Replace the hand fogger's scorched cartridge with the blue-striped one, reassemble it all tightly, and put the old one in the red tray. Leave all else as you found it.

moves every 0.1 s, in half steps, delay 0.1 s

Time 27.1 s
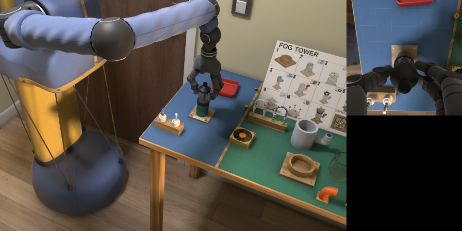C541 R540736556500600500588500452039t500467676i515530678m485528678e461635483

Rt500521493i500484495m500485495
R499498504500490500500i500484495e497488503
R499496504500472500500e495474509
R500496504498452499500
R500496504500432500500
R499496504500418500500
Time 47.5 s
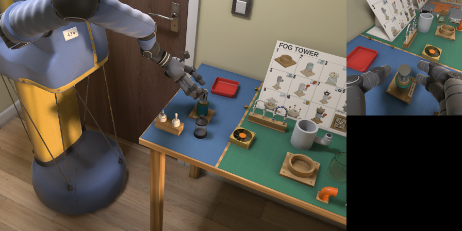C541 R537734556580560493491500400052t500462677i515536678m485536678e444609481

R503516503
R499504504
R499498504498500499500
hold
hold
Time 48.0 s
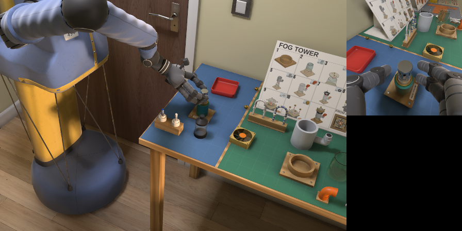C541 R538737556581558493491500400052t500462677i515536678m485536678e446612481

hold
hold
Rt500505500i500495500m500495500
hold
Rt500505500i500495500m500495500
Rt500505500i500495500m500495500
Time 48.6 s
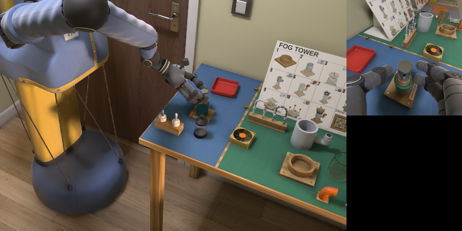C541 R538737556581558493491500400043t500466676i515532678m485532678e446612481

Rt500505500i500495500m500495500
Rt500505500i500495500m500495500
Rt500505500i500495500m500495500
Rt500505500i500495500m500495500
Rt500505500i500495500m500495500
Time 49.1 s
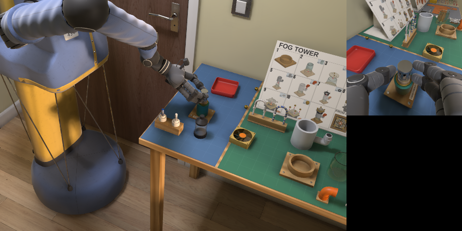C541 R538737556581558493491500400029t500474676i515525678m485525678e446612481

Rt500505500i500495500m500495500
Rt500499500i500499500m500495500
Rt500502499i500498499m500499499
Rt500506498i500496499m500497499
Rt500511497i500493498m500495498
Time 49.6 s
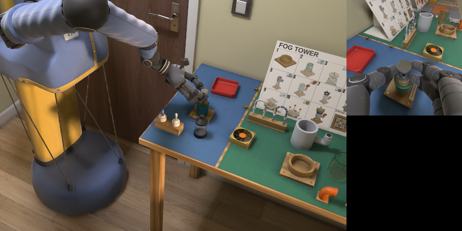C541 R538737556581558493491500400025t500475677i515523678m485522678e446612481

R499484504t500511497i500493498m500493498
R499462504i500492498m500492498
R495440513500498500500
R489428528501494503500e463448512
R478440552500490506500i500492497
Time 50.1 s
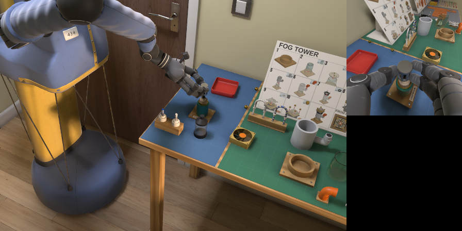C541 R537727559581558494493500400023t500477676i515523678m485522678e440603483

R467470575498484510500
R466508585498482510500
R469536578501486509500e541516526
R473560565502490505500e557536530
R479580550e569554528
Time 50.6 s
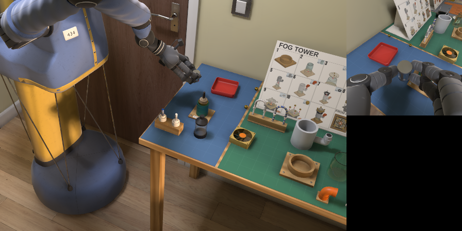C541 R529731578577564504505500400022t500477676i515522678m485522678e448601493

R485592533500498500500
R490596520
R494588511e552584498
R496570505
R497548503
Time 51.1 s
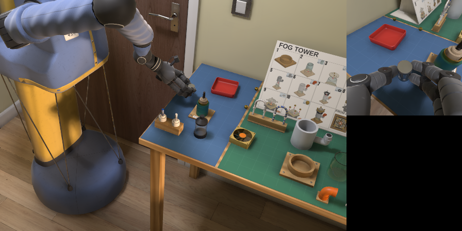C541 R527754582577564505506500400022t500477676i515522678m485522678e464620496

R497530501
R499516502
hold
hold
Rt500507498i500495499m500494498
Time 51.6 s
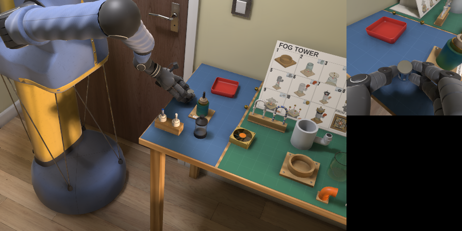C541 R526758582577564505506500400023t500477676i515522678m485522678e466625495

R499498504t500502499i500498499m500498499
R499496504t500499500i500501500m500501500
R501490503t500498500i500502500m500502500
R501466503499502502500t500497500i500503500m500503500
R502438501500502506500t500496500i500504500m500504500e470434506
R507414494502506518500t500494500i500506500m500507500e444404502
R512404485502510529500t500495500e427394496
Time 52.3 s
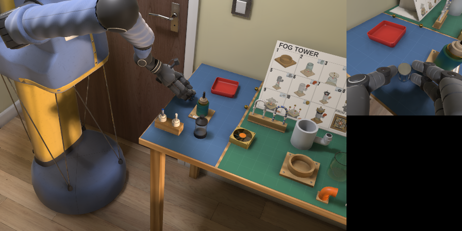C541 R527750582574567504505501400031t500473677i515526678m485526678e459611497

R515410476504512536500e423410488
R521422467503512537500
R526440459503512537500
R528452453503512537500
R529460451504512540500
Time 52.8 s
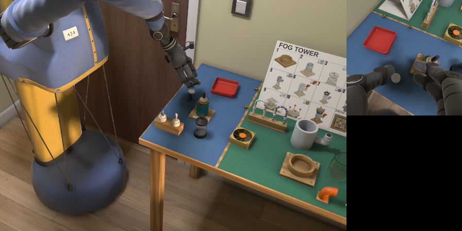C541 R531731573551586499493503400040t500468677i515530678m485531678e444595494

R531464452503512537500
R530482456503512537500e511500511
R527504457503512537500
R526524460503512537500
R522540465502512535500
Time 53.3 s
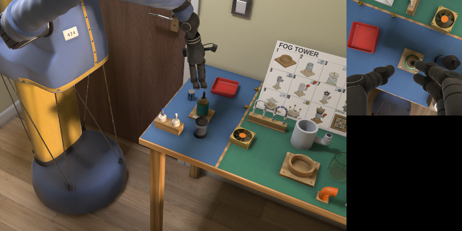C541 R538727560518598499481503402040t500468677i515530678m485531678e448597496

R513558482500510528500
R505568493499506519500
R502556501499504508500
R499536502
R497516503
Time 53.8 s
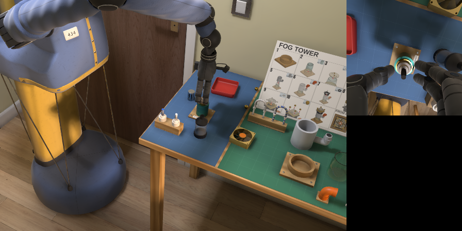C541 R540742556500600500474500403040t500468677i515530678m485531678e458607499

hold
hold
Rt500504500i500496500m500495500
Rt500505500i500495500m500494500
Rt500505500
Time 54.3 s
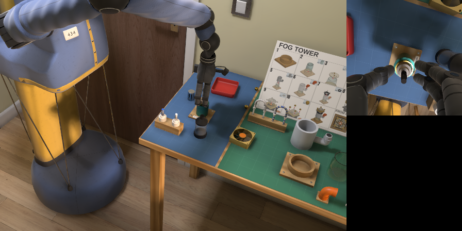C541 R540743556500600500474500403036t500470677i515529678m485529678e458607499

Rt500505500i500495500m500494500
Rt500505500i500495500m500494500
Rt500505500i500495500m500494500
Rt500499500i500495500m500498500
Ri500495500m500499499
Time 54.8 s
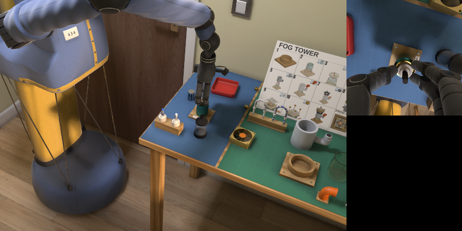C541 R540743556500600500474500403024t500475677i515522678m485522679e458607499

Rt500507498i500497499m500494498
Rt500513496i500495498m500491497
R500496504t500514496i500494498
R499486502i500493497
R499468502m500491497e491482507
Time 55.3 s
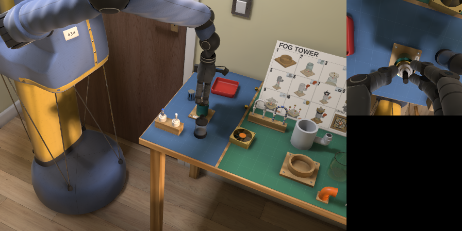C541 R540743556500600500474500403021t500477677i515521678m485521678e458606500

R499440502
R501420509499500497500
R509420527497500486500
R518436548493500474500
R526456561490500469500t500511496i500492497m500490497
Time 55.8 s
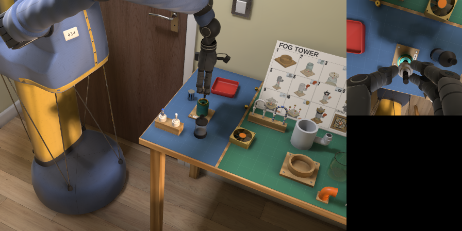C541 R542726559507600498474500403021t500477677i515521678m485521678e451596503

R529472564489502466500t500512496i500491497
R527492566490502464500t500513495m500489496e514484537
R527502566491502462500t500514495i500490497m500488496e520490544
R528510566489500462500
R530516567489500462500
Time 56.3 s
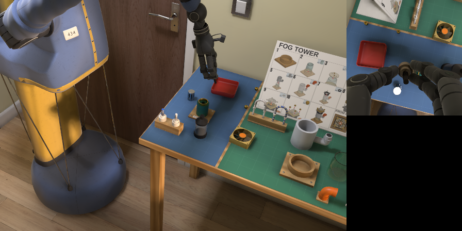C541 R550723575538592488472499404021t500477676i515521678m485521678e456591515

R530518569491500462500
R530522569491502462500
R531538571491502462500e561524604
R534558575490500464500
R534570575492500471500
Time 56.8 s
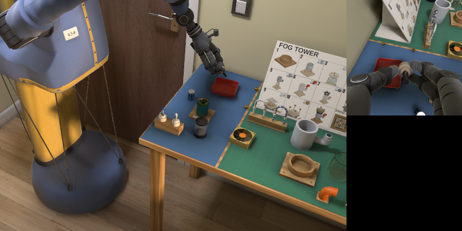C541 R560730593565573480471500404021t500477676i515521678m485521678e470596540

R532574568492502476500
R525560552494502481500e561576572
R514544535497500486500e548578525
R506522517497500490500e529552507
hold
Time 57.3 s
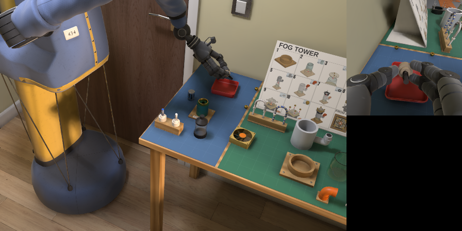C541 R567745606576560477471500404021t500477676i515521678m485521678e484613555

hold
hold
hold
hold
R499498497
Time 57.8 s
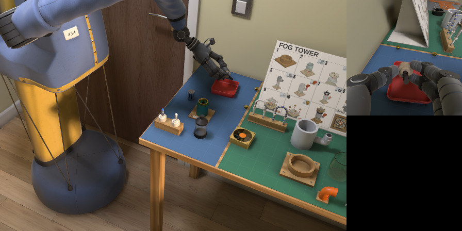C541 R568745607577559476471500404021t500477676i515521678m485521678e484613556

R498500495
hold
hold
hold
R502516501e514536473
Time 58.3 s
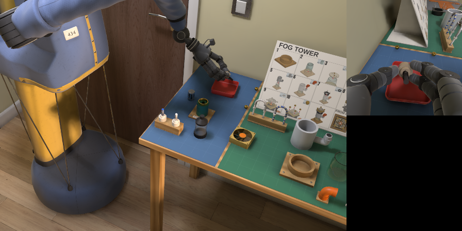C541 R567746606577559476471500404021t500477676i515521678m485521678e484613555

R505534498e526570454
R507546494e530586449
R505540493e525580456
R501528496e515552471
R500516500501500498500
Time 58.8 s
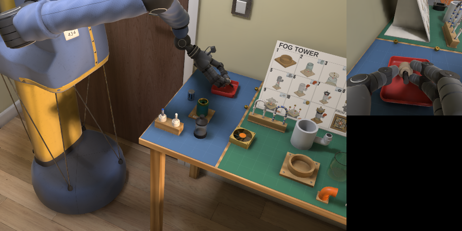C541 R569755604577559476471500404021t500477676i515521678m485521678e490630545

hold
R499500504
hold
Ri500489496
hold
hold
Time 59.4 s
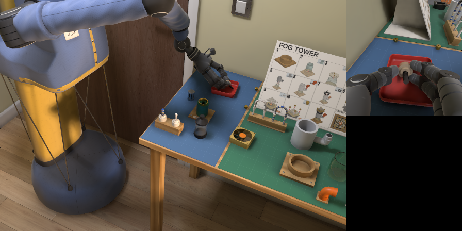C541 R569756605577559476471500404021t500477676i515521678m485521678e490631546

hold
R497496503
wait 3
Rt500507497i500495498m500494498
R498494499t500501500i500499500m500499500
Rt500498500i500502500m500502500
R499490502t500497500i500503500m500503500
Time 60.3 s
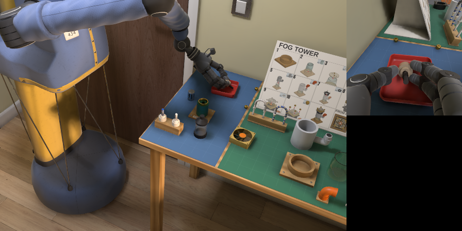C541 R569756605577559476471500404023t500476677i515521678m485521678e490631545

R499468502t500497500i500504500m500504500
R496442499t500493500i500507500m500508500
R480424484502500505500t500495500
R463418467504500512500m500504500
R447424448504500517500i500502500
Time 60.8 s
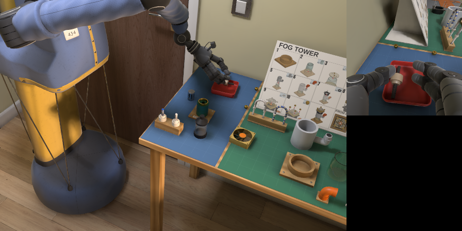C541 R567744603576561477471500404037t500469677i515528678m485529678e484620537

R436438437505500521500
R431446433507500522500e434454392
R430450431506498524500e429458394
R426462429507498526500
R425472427508500529500
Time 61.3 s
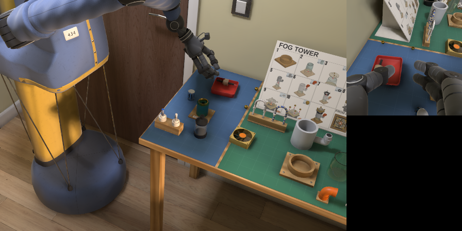C541 R549729586564575481472500404038t500469677i515530678m485530678e466608511

R424486424507500533500
R424492424508498535500
R424496424508498535500e425506403
R423496426509500533500e425504414
R423494426509500533500e427508421
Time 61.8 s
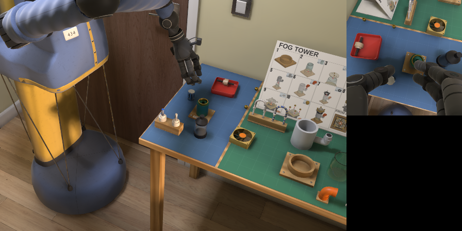C541 R528726566541591488473500404038t500469677i515530678m485530678e446607485

R424496424508500535500e428514424
R426504425508498535500e434520432
R427514428509498533500e440524439
R429526428508500531500e448528444
R435532435507500528500e458530452
